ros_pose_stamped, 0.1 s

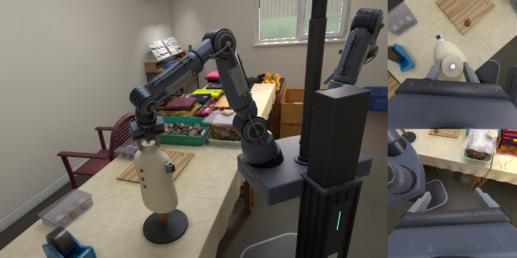R 280 -382 407, 23 65 -73, 94 -33 0, 110. L 87 598 395, 44 4 -90, 9 -100 0, 53. Base. Camera -765 636 816, 88 -22 -41, -29 -95 -11
right_pose: {position: {x: 0.2802, y: -0.3819, z: 0.4074}, orientation: {x: -0.759, y: -0.536, z: -0.303, w: 0.213}}
right_gripper: {position: 0.1100}
left_pose: {position: {x: 0.0872, y: 0.5980, z: 0.3954}, orientation: {x: -0.973, y: -0.042, z: -0.225, w: 0.009}}
left_gripper: {position: 0.0534}
base: {forward: 0.0000, left: 0.0000, turn_left: 0.000}

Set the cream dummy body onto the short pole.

right_pose: {position: {x: 0.2801, y: -0.3821, z: 0.4074}, orientation: {x: -0.759, y: -0.536, z: -0.303, w: 0.213}}
left_pose: {position: {x: 0.0868, y: 0.5972, z: 0.3919}, orientation: {x: -0.973, y: -0.041, z: -0.225, w: 0.011}}
left_gripper: {position: 0.0435}
